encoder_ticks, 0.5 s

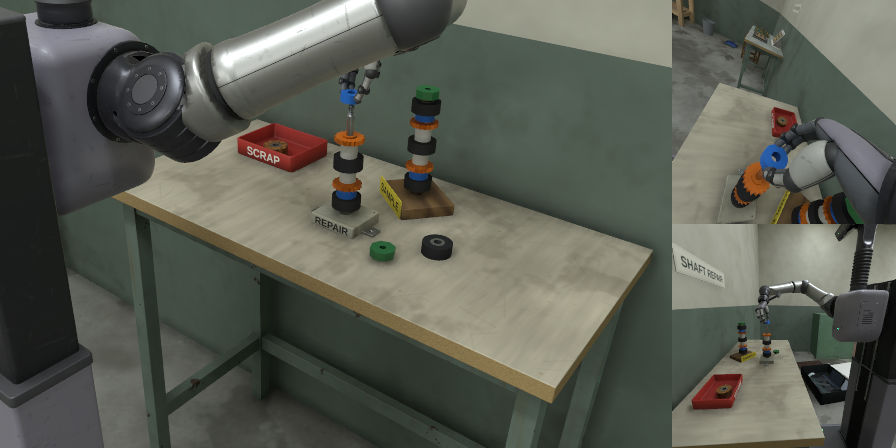R joints 141 52 37 98 -23 -59 -40, 456 -131 1036, -30 17 -94, 49 87 0, 27, tips 12 20 104, 20 59 105, 5 59 105, -8 36 47. Torso joints 742. Base. Camera -429 -761 1396, 70 52 -48, 61 -79 4
3650,2637,2467,3163,1790,1379,1595,27,12,20,104,20,59,105,5,59,105,-8,36,47,742,0,0,2048

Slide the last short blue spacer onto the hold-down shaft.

3637,2644,2460,3174,1782,1398,1584,12,13,27,103,20,55,104,5,57,104,-8,36,47,742,0,0,2048
